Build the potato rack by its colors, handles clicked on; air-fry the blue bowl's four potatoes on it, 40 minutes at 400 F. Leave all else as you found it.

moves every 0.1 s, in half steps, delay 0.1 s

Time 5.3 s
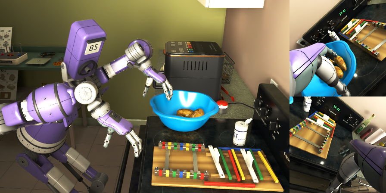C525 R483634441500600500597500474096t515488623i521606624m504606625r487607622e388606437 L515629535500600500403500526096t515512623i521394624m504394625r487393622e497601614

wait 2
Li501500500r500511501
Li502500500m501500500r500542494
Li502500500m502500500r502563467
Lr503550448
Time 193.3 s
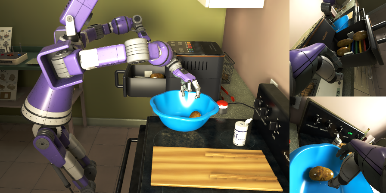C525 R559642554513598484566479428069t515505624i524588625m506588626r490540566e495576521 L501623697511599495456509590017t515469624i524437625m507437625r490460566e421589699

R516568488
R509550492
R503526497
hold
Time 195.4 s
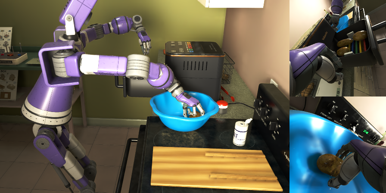C525 R562667549517598488580479443069t515505624i524588625m506588626r490540566e495589515 L501623697511599495456509590017t515469624i524437625m507437625r490460566e421588699

hold
Rt500503500i500498500m500497500
Rt500508500i500492500m500491500
Rt500512500i500488500m500488499
Rt500511500i500488500m500487499
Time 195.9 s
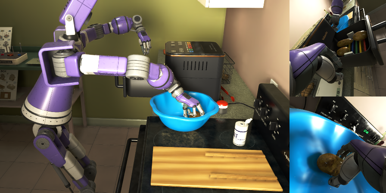C525 R562667549517598488580479443054t515512625i524581626m506580626r490540566e495589515 L501623697511599495456509590017t515469624i524437625m507437625r490460566e421588699

Rt500510500i500489500m500501500
Rt500503500i500501500m500498500
Rt500509499i499500500m500496499r500500497
Rt501513498i499496499m500491498
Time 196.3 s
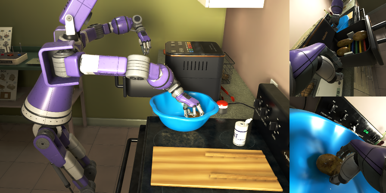C525 R562667549517598488580479443050t515514625i524578626m506579626r490540565e495589515 L501623697511599495456509590017t515469624i524437625m507437625r490460566e421588699

Rm500492498r500500497
Rt501515498i499491499m500489498r500500497
hold
Rr500500497
Ri500493499r500501497
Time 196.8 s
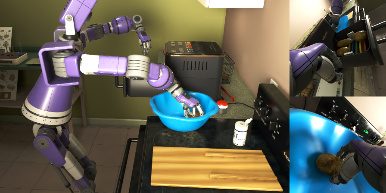C525 R562667549517598488580479443048t515514625i524576626m506578626r490540561e495589515 L501623697511599495456509590017t515469624i524437625m507437625r490460566e421588699

hold
Rr500501498
R500496500
R497484501r500501498
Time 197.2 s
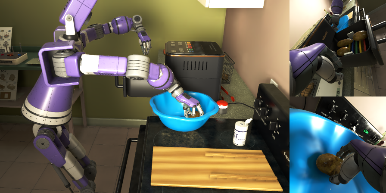C525 R562667549517598488580479443048t515514625i524576626m506578626r490541558e495589515 L501623697511599495456509590017t515469624i524437625m507437625r490460566e421588699

R494468505e499474496
R491450508e497464495
R491434510e496458492
R488414513e493450489
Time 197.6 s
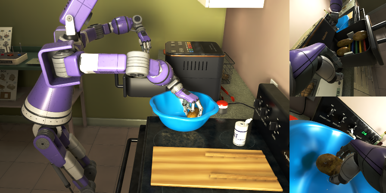C525 R561657550518598488580479443048t515514625i524576626m506578626r490542556e494583514 L501622697512599495456509590017t515469624i524437625m507437625r490460566e421588699

R482404517e492446491
R470398528e490442497
R455414538499496502500e489446501
R438438552499478502500
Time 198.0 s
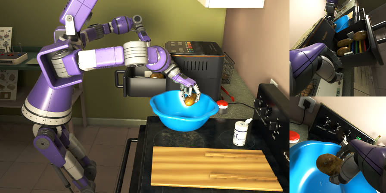C525 R555639556517598488580479444048t515514625i524576626m506578626r490542556e493572513 L501623697511599495457509590017t515469624i524437625m507437625r490460566e421588699

R422464562499460504500
R410484568501452504500
R404490573501454504500e492476498
R398494579501454504500e495478509
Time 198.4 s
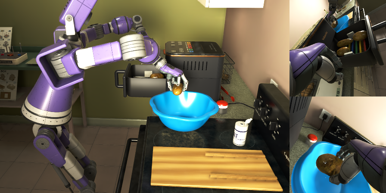C525 R538633569518598493594481470048t516514625i524576626m506578626r490542556e490566510 L501623697511599495457509590017t515469624i524437625m507437625r490460566e421588699

R395494581499454504500e498482518
R398492579501456504500e500486527
R399494577500456506500e501486530
R398492579501454504500e501486538
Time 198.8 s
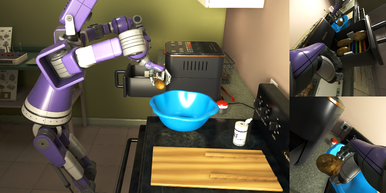C525 R517632586517599499599483502048t516514625i524576626m506578626r490542556e490562516 L501623697511599495457509590017t515469624i524437625m507437625r490460566e421588699

R402494581501452504500e501490544
R412492588500448506500e501490544
R429490593498444506500e501494544
R447490597499440504500e500496540
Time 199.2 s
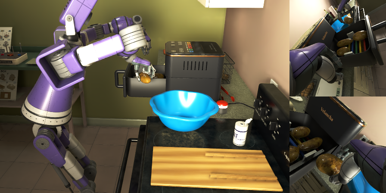C525 R498631604513599504592486537048t516514625i524576626m506577626r490542556e491560525 L501623697511599495457509590017t515469624i524437625m507437625r490460566e421589699

R466492596497442503500e500500540
R482488597497440503500e500502535
R497490597497440503500
R510490597497440503500
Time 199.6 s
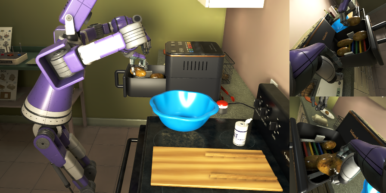C525 R493629623509599505569490572048t516514625i524576626m506577626r490542556e490561533 L501623697511599495456509590017t515469624i524437625m507437625r490460566e421588699

R519490596497440503500
R523488595497440503500
R525490594497440501500
R527490588499442502500
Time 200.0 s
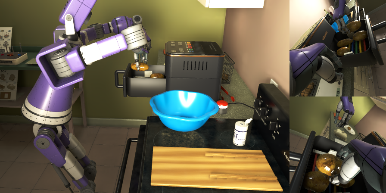C525 R497627643505600505533494594048t516514625i524576626m506577626r490542556e491565544 L501623697511599495456509590017t515469624i524437625m507437625r490460566e421588699

R524496579499446502500e503582564
R516520555499464502500e503594551
R505546533500484500500e500576534
R497556516e500556515
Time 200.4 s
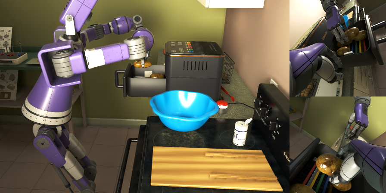C525 R500631655502600505507495600048t516514625i524576626m506577626r490542556e491582555 L501623697511599495456509590017t515469624i524437625m507437625r490460566e421588699

R490562505e501556504
R487558500e503546499
R485552500
R487544500e500534500
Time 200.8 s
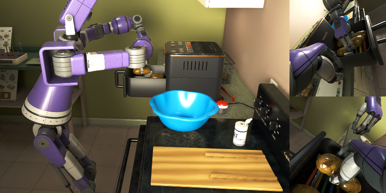C525 R497643656502600505507495600048t516514625i524576626m506577625r490542556e491591555 L501623697511599495456509590017t515469624i524437625m507437625r490460566e421589699

R492534500e498538499
R492542498497498501500t499517498i499495499m500494500r500501500
R496546499t499513498i499496499m500495500
R503536499t500504500i500499500m500498501r499500500
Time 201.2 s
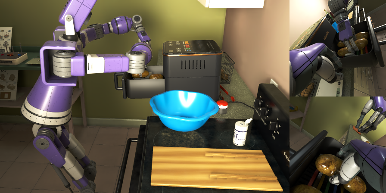C525 R495647656503600508506492600048t516513625i524575625m506576624r490543556e491597555 L500623697511599495456509590017t515469624i524437625m507437625r490460566e421589699

Rt501499500i500501500m499500500r500499500
Rt501499500i500501500m500500499
Rt500498500i500502500m500502499
R498500499t500497500i500503500m500503500
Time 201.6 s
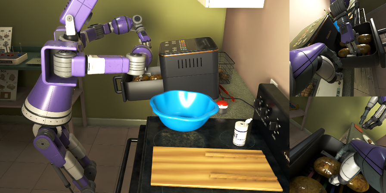C525 R496649656503600506506494600050t516511625i524576625m506577624r490542556e491597555 L501622697512599495457509590017t515469624i524437625m507437625r490460566e421588699

Rt500494500i500507500m500507501r500500502
Rt499496500i500508500m500509502r500499505
Rt499499500m500509502r500499505
Rm500509502r500499506
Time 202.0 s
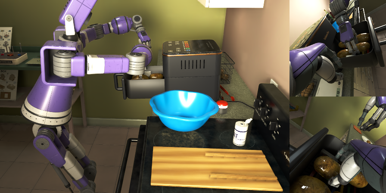C525 R496649656503600507506492600063t515507625i524585625m506585625r490541560e491597555 L501623697511599495456509590017t515469624i524437625m507437625r490460566e421589699

Rr500499505
Rm500503501
Rm500501501r500500502
hold
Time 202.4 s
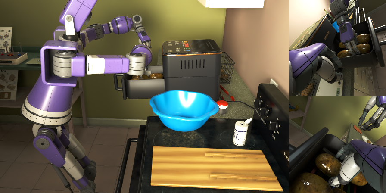C525 R496649656503600507506492600065t515508625i524585625m506590626r490540565e491597555 L501623697511599495457509590017t515469624i524437625m507437625r490460566e421589699

Rm501499501
R500508500m501499500
R500496500m500498500
R500478500
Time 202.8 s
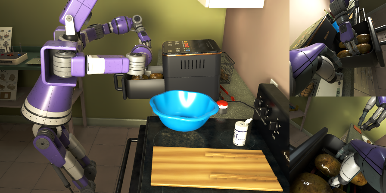C525 R496648656503600507507493600065t515508625i524585625m507589626r490540566e491597555 L501623697511599495456509590017t515469624i524437625m507437625r490460566e421589699

R498450499m500497500
R498426499
R498412499
R494414498t500501500i500497500m500497500e499446502
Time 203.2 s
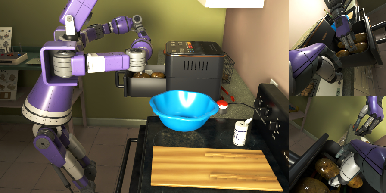C525 R496635656503600506506494600063t515508625i524585625m507586626r490540566e491590555 L501623697512599495456509590017t515469624i524437625m507437625r490460566e421588699

R471434493497500495500t500507500i500492500m500492500
R443456487495500488500t500510500i500488500m500488500
R420480480495500484500t500510500i500494500m500489500
R412494479495502484500t500504500i500495500m500494500
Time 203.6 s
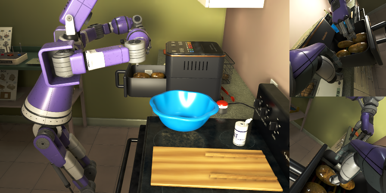C525 R486625653510599503506496600043t515517625i524575626m506575626r490540566e491580554 L501623697511599495456509590017t515469624i524437625m507437625r490460566e421588699

R412502479496502484500t500503500i500497500
R412504479495500484500t500501499i500498499m500498499e490466514
R420510480495500484500t501508498i499496499m500496498r500500499e485466522
R430516483495500484500t500502500i500499500m500499500r500500501
